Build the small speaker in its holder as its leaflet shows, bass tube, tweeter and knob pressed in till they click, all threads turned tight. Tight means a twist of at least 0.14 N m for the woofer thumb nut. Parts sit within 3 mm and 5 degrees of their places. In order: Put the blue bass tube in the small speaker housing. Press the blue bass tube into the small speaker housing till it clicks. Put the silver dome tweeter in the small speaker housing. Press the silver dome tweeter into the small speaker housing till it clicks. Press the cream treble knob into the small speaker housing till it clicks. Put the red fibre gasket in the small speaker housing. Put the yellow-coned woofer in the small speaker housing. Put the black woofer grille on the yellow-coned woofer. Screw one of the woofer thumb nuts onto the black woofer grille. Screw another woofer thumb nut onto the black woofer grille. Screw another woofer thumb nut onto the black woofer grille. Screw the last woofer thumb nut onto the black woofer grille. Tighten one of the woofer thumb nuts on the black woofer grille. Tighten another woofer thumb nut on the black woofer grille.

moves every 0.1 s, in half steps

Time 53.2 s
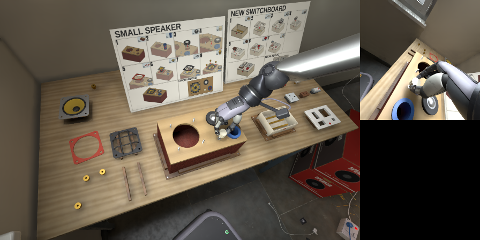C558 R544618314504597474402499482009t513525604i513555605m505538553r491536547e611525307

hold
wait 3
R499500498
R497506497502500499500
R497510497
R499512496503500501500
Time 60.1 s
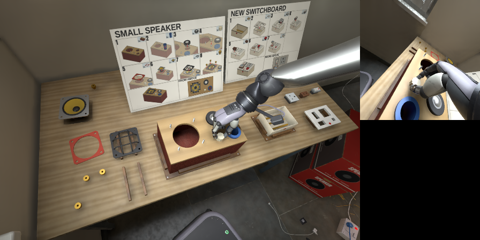C558 R544624314503597475402499482008t513525604i514555605m505538553r491536547e610528310

Rt500499500i499500500
Rt500498500i499502500
Rt500497500i500503500
Rt500497500i500504500
Rt500494500i500506500m500499504r500499503
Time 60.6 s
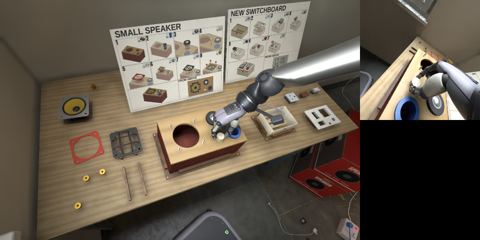C558 R544624314503597475402499482014t513521604i513559605m505538553r491536547e610528310

Ri500503500m500500505r500498505
Rt500497500m500500505r500498506
Rm500500505r500499505
R499498498m500500504
R499482498m500500503r500500502
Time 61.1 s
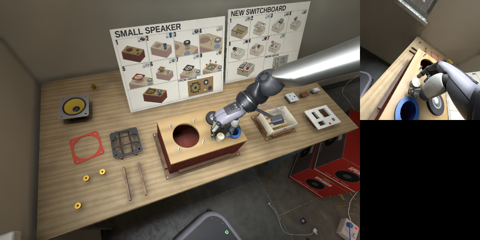C558 R544624314504597475402499482020t513517604i513562605m505537560r491534554e610528310

R499464498m500500502
R499452496
R499452496
R499464496
hold
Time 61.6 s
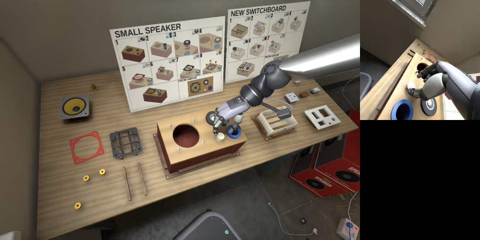C558 R544616314503597476402499482020t513517604i513562605m505537562r491534555e612523306

hold
hold
hold
R497482499
R497464499
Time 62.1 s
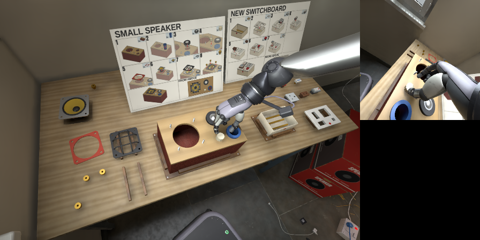C558 R543614314503597475402499482020t513517604i513562605m505537562r491534555e612523306

R499444498
R499432498
R499434498
R499446498
R499466498
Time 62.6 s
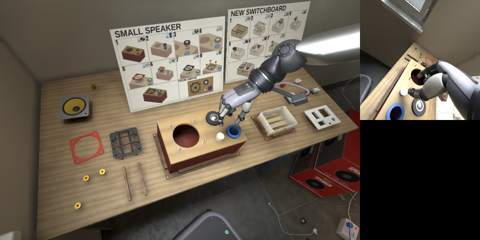C558 R544602314503597476402499482020t513517604i513562605m505537562r491534555e614517300

R499482498
hold
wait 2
R497498499
R491498503503502501500
R473496514505508502500e482496502
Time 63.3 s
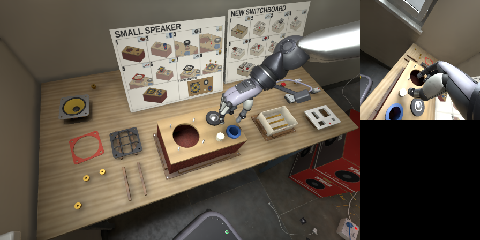C558 R543600314503597476402499482020t513517604i513562605m505537562r491534555e614516299

R447494530511520507500e465492502
R415492548516532509500e442490504
R382492562520542514500e422494507
R355492570523552515500e403498510
R333494572526562518500e386506510
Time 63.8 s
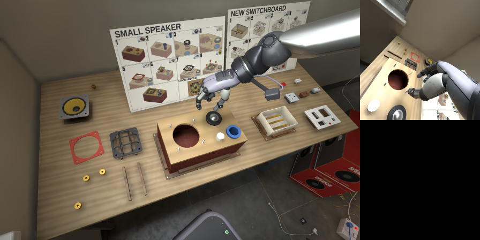C558 R525599325493599486400493504020t513517604i513562605m505537562r491534555e602514300

R318502562524570519500e370516507
R313512543520574518500
R320530515513576517500e356546497
R336548481506578511500e359560492
R359568447498578505500e365570486
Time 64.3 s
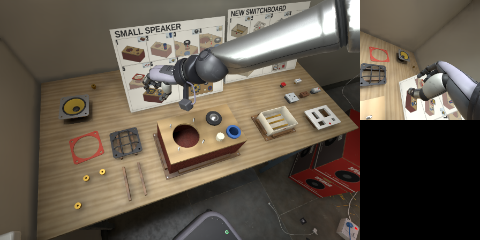C558 R488603333480598506416480550020t513517604i513562605m505537562r491534555e573520299

R389584419492572495500e376578481
R420594399489564487500e392582478
R449594389487554481500e408580474
R472586389485544478500e423570471
R488570398486534480500e441556473
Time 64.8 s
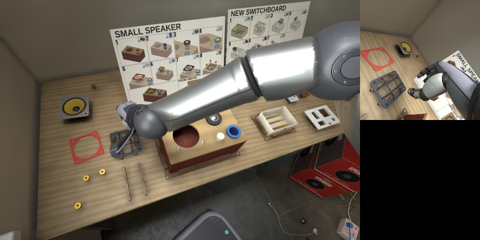C558 R472621315491599505444491583020t513517604i513562605m505537562r491534555e551535294

R498552418487526483500e458542477
R501532444491516488500e473528484
R502516470e486516492
hold
hold
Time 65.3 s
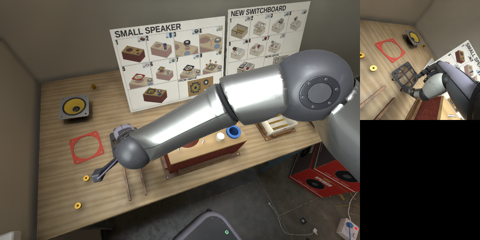C558 R472628304500600500454500589020t513517604i513562605m505537562r491534555e545541291

hold
hold
hold
hold
R502496499
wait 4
Rt500499500i500502500
Rt499493501i499509501
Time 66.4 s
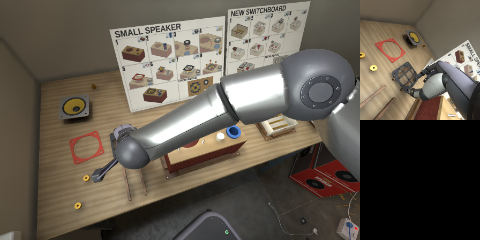C558 R472628304500600500454500589020t513517604i513562605m505537562r491534555e546541291

Rt499483501i499518501
Rt500477500i500523499
Rt501480498i501518497
hold
hold
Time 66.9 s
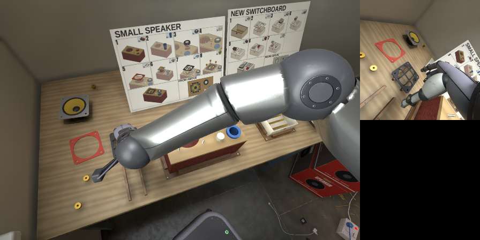C558 R472628304500600500454500589058t513492604i513588604m505537562r491534555e546541291

Ri500501500
hold
Rt500499500
Rt500503501i500498501
R501510497t500509499i500491501
R501526497t500512495i500489497
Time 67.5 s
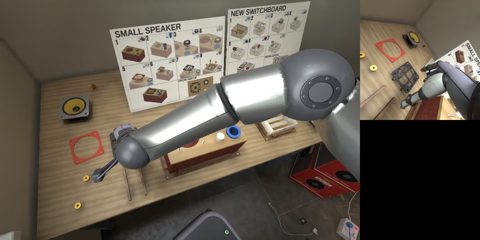C558 R472628304500600500454500589055t513494604i513586605m505537562r491534555e545541291

R501540497t500513489i500488491
R502544499t500511488i500489487
R502534499t500512491i500490490
Rt501511495i501490495
Rt501509498i501490499
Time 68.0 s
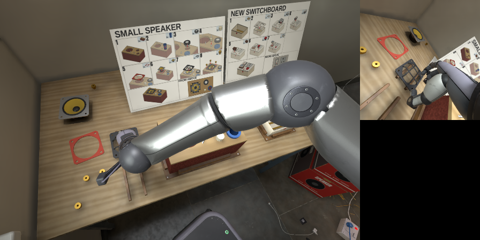C558 R472635304500600500454500589025t513514591i513566592m505537562r491534555e544545291

Rt501508500
Rt500504499i500496499m500500499r500500499
Rt499499500i500496500m499500500r501500500
Rt500501500i500498500m500500501r500500501
Rt500503498i501491497m500500499r500500499
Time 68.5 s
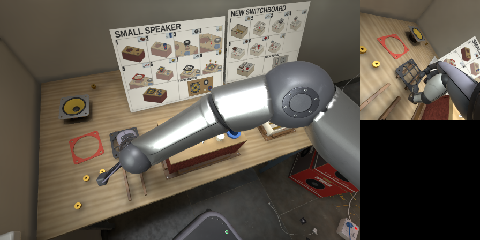C558 R473636304500600500454500589015t514519591i514557592m505537562r492534555e543546291

Rt501503500i500498500m500500501r499500500 B502503500
Rt500503499i500497499m500500499 B509512500
R497500499t501509497i501492497m500500498r500501498 B519525500
Rt500501500i500499500m500500501r501500500 B527536500
Ri499504502m500500501 B531542500
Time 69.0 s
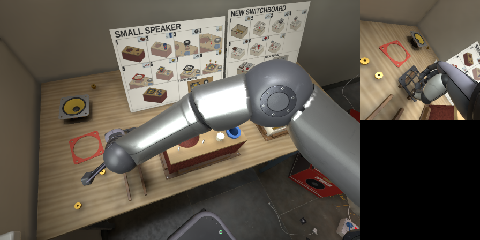C558 R461635303499600500454500589003t515527588i516549589m505537561r491534554e531546291

Rt500496502 B532543500
Rr500500501 B529540500
Ri500501500 B523532500
B514520500
hold
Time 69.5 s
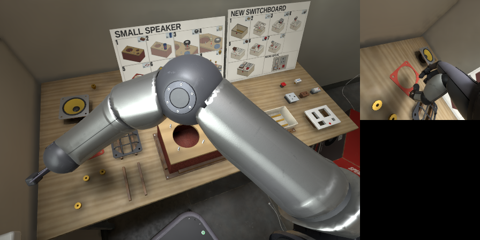C558 R436636303500600500454500589010t515524590i515555592m505537562r492534555e508546290

hold
hold
hold
hold
hold
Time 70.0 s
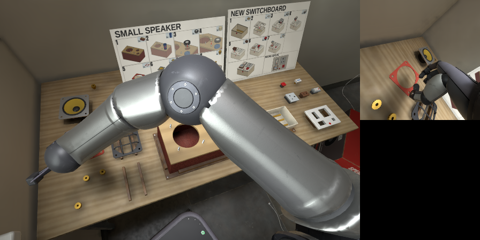C558 R437636303500600500454500589010t515524590i515555592m505537562r492534555e508546290

hold
hold
R504520499
R502540499
R504556499e489546506
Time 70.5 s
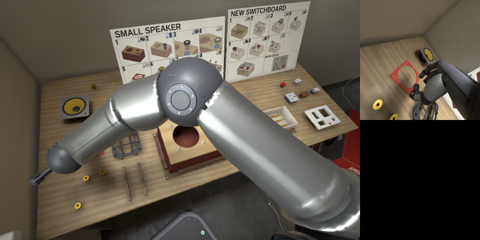C558 R438638303500600500454500589010t515524590i515555592m505537562r492534555e508547290

R504554499e493550511
R504538499e500538513
R502520499
hold
hold
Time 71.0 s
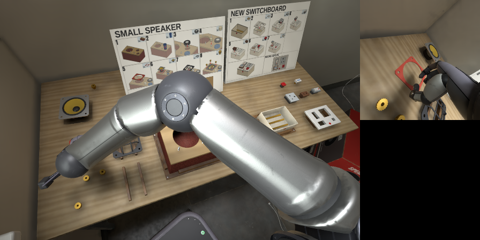C558 R438646303500600500454500589010t515524590i515555592m505537562r492534555e507554292

hold
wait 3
R498516501
R497534503
R497550503
R497554503500502500500e492550496
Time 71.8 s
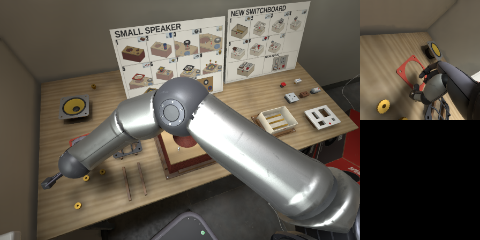C558 R438650304500600500454500589010t515524590i515555592m505537562r492534555e506558291

R498548501e496552501
R500538500e499544504
Re501528504
hold
R499502498
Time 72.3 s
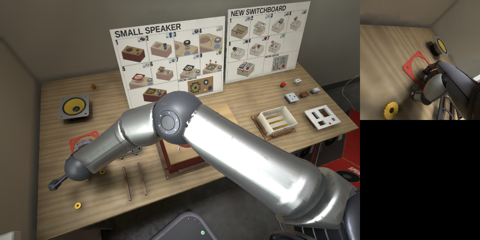C558 R437657304500600500455500589010t515524590i515555592m505537562r492534555e506565292

hold
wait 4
R501500497
R502502499
hold
hold
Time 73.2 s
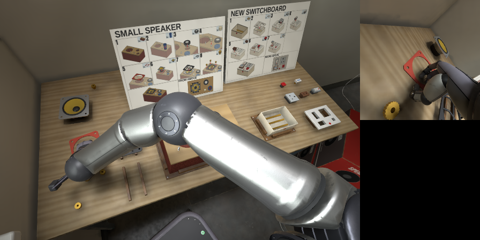C558 R437658304500600500455500589010t515524590i515555591m505537562r492534555e506566292

hold
hold
hold
R499500498
R499502498
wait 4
Ri499501501
hold
hold
Rt500505500i500496501
hold
R501502497i501495500
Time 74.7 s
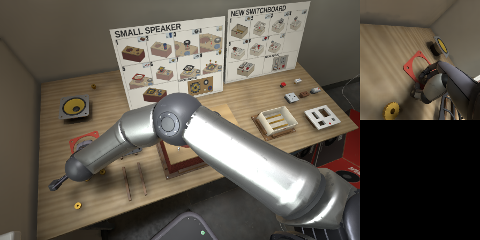C558 R437658304500600500455500589005t515527590i515552591m505537562r492534555e506566292

Ri501495500
Ri501495500
Rt500497500
Ri500496501
Ri500496501
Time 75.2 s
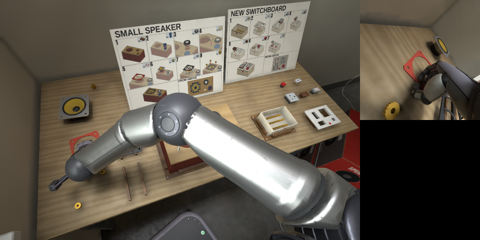C558 R437658304500600500455500589003t515526590i516546591m505537562r492534555e506566292

Rt500498500i500496500
Rt500502500i500499500
Rt500505499i500498499m500500498r500500498
Rt500506499i500498499m500500497
Rr500500497
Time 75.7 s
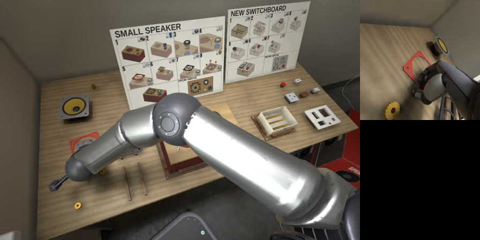C558 R437658304500600500455500589000t514528590i516544591m505537560r492534554e506566292

Ri501497499m500500497
Rr500500498
Rt501504498m500500497r500500498
Rr500500498
hold
Rm500500498r500501498
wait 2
Re496498495
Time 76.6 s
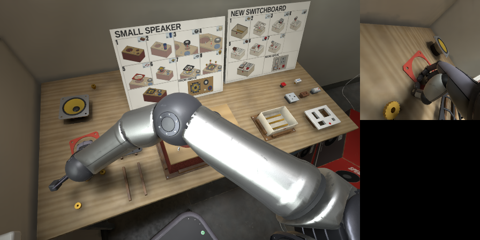C558 R437658304500600500455500589000t515528590i517544591m505537555r492535549e506566292

Rm500501499r499501499e489490487
Re483486476
R499498498e487484481
R499490498e495484491
R499482498e503486503
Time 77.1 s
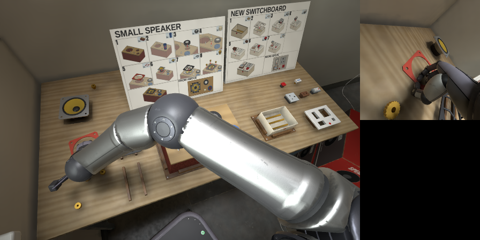C558 R437658304500600500455500589000t515528590i517544591m505538554r491536548e504564289

R500474500502500499500t500505499i500496498e507484508
R503462501502498499500e513482519
R502448499500494500500e516470522
R502428499500484500500e522450524
R500402500500472500500e533424526
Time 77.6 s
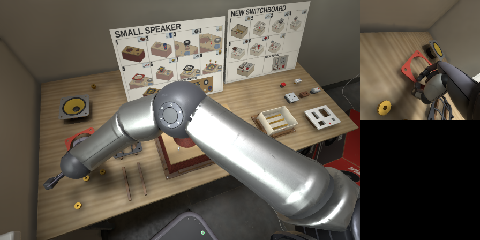C558 R437650304500600500452500588000t514529591i516544592m505538554r491536548e507558292

R504382499500462500500e544408528
R510370498500456500500e556396524
R527372503500454500500e568394524
R551382507500452500500
R579404512500452500500
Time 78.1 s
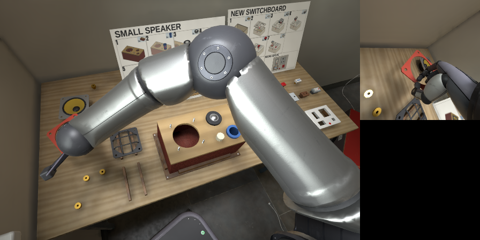C558 R441625305500600501428499570000t514529591i516544592m505538554r491536548e519538298

R605432515499452498500
R622460519499452498500
R631480520499452498500
R635494519499452498500
R637500518497452499500
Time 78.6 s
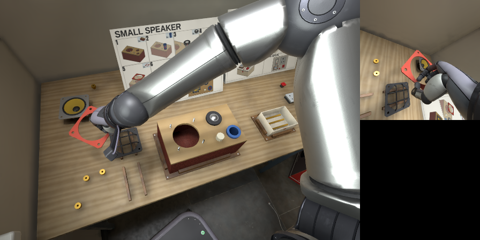C558 R464616309500600501409500542000t514529591i516544592m505538554r491536548e545526306

R636502516497450499500
R634502517497450499500
R633502520500452500500
R632498522500454500500e498424426
R634498523500454500500e494440436
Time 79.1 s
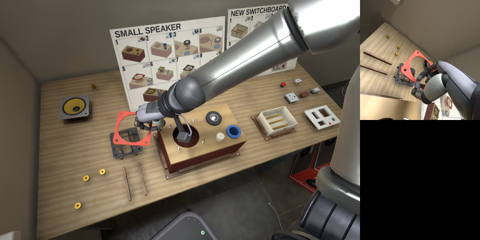C558 R491617313499600501400499508000t514529591i516544592m505538554r491536548e560515300

R639498524499454498500e501460455
R638502522499452498500e513478476
R636506523499454498500e521492492
R618514521499460498500
R593520515501470496500
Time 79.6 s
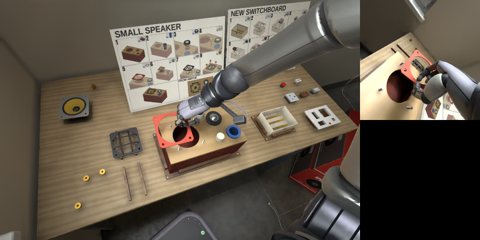C558 R518617318498600500403498476000t514529591i516544592m505538554r491536548e563511295

R563522509501480496500
R534516505
hold
hold
hold
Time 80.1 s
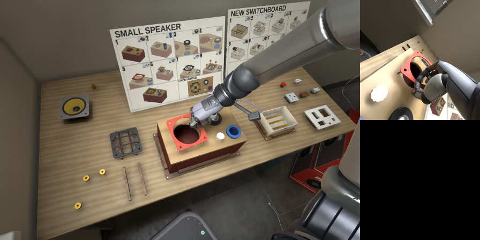C558 R526620320500600500406500467000t514529591i516544592m505538554r491536548e565513297

hold
hold
hold
R497498499
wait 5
R499502498495504498500
R499502498489510493500
R502504499486514490500t502504498i501495496
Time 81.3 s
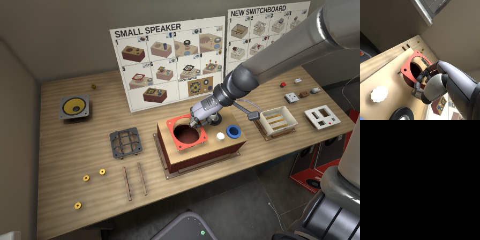C558 R526620320501600498405500469000t514529591i516544592m505538554r491536548e564513297

R502506499486514490500
R501504497489510493500
hold
R499500498
Ri501496499
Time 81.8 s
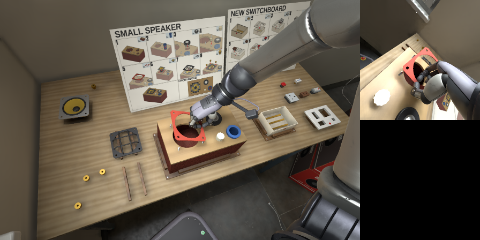C558 R527621319505599491403503475000t515528591i516543590m505538554r491536548e560513298

hold
hold
hold
hold
hold
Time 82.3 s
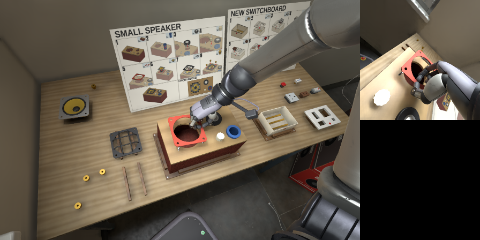C558 R527621319505599491403503475000t515528591i517543592m505538554r491536548e560514298

R499498498502496495500
R499498498505492492500
R497498497509488484500
R497498497510486481500
R497498497508488482500
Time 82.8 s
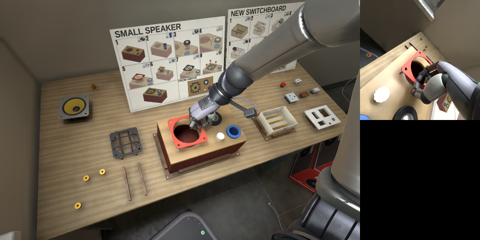C558 R527621319513599495405511470000t515528591i517543592m505538554r491536548e556512296

R499498498508490486500
R500498500505494492500
hold
R499498498501498497500
hold
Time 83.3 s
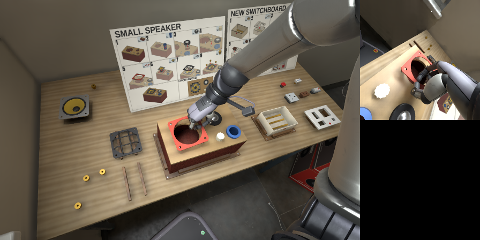C558 R527621320519598499407518466000t515528591i517543592m505538554r491536548e551511294

hold
hold
hold
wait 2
R499498498496502506500
R499498498494504513500
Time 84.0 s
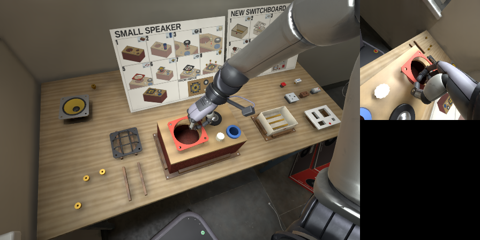C558 R527621320518598498407516466000t515528591i517543592m505538554r491536548e552511294

R499498498491506516500
R500498500491504516500e530510517
R499498498493504511500
hold
hold
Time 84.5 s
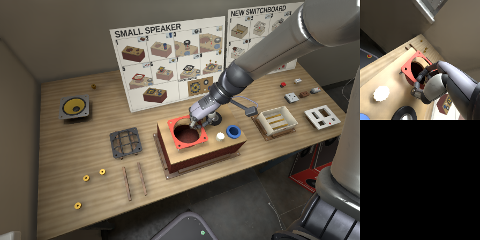C558 R527621319509599493405507468000t515528591i517543592m505538554r491536548e557513297

R499500498501500502500
hold
hold
R499498498
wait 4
R499500498
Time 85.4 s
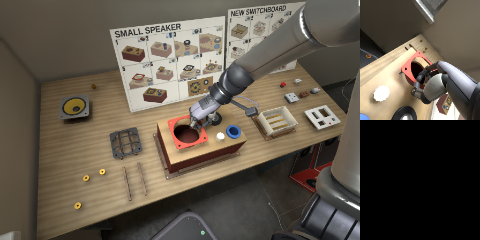C558 R527621320509599493405506468000t515528591i517543592m505538554r491536548e557513297

R499504498
R499508498
R497510499501500502500
R497510499
R499510498
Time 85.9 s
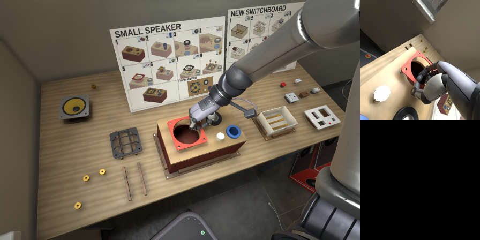C558 R527623320508599493405505468000t515528591i517543592m505538554r491536548e558514299

R499512498
R499512498
R499512498
R499512498
R499512498
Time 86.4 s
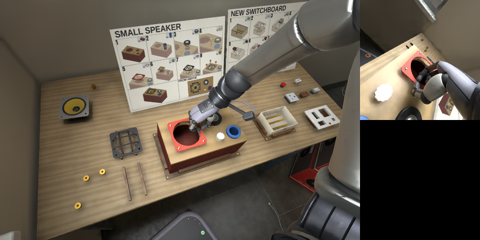C558 R527626319508599493405505468000t515528591i517543592m505538554r491536548e559516300

R499512498
R499512498
R499512498
R499510498
hold
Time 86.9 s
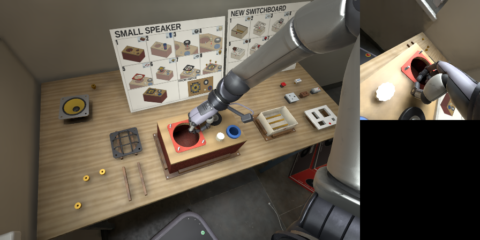C558 R527628320508599493405505468000t515528591i517543592m505538554r491536548e559518302

hold
hold
hold
Rt500503499i500498499
Rt501500500i500499500
Rt500498500i500502500
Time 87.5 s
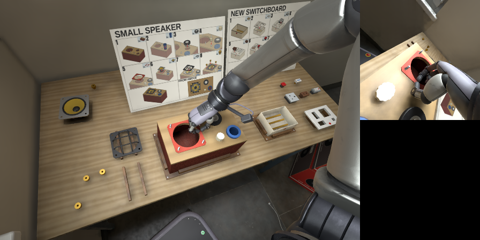C558 R527628320508599493405505468000t516528591i517543592m505538554r491536548e559518302

Rt500497500i500503500
Rt500495500i500507500m500500501r500500501
Rt500496500i499509500m500499504r500499504
Rt499500500i498507500m500500505
Rm500500505r500499504
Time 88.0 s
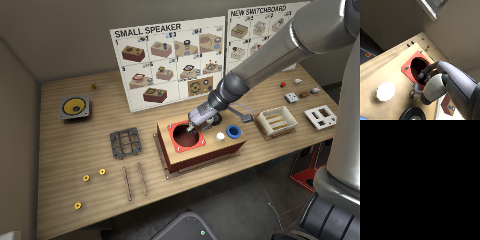C558 R527628320508599493405505468008t515524591i515553592m505537558r491535552e559518302

R497490499m500500505r501499504
R497472499
R499456498e490470472
R499448496r500500501
R499454498
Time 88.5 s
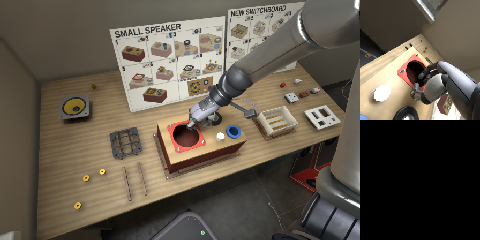C558 R527622319508599494405505468007t515525591i515554592m505537562r492534555e558514299

R499472498
hold
hold
hold
hold
Rt500496504i499507503m500501504r500500501
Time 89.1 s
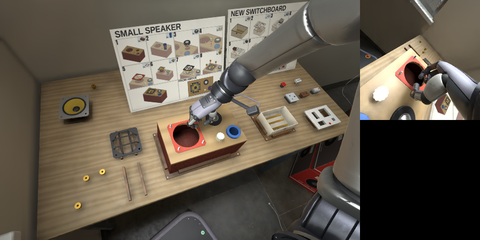C558 R527620320508599493405505468007t515525591i515554592m505537562r492534555e558512296

Rt500479512i498525507m499510521r500499511
Rt499459508i499542503m498539534r498520535
Rt498451494i503542496m498565525r496553539
Rt497464487i502531491m499563507r496576518
Rt499481488i503517493r500559497
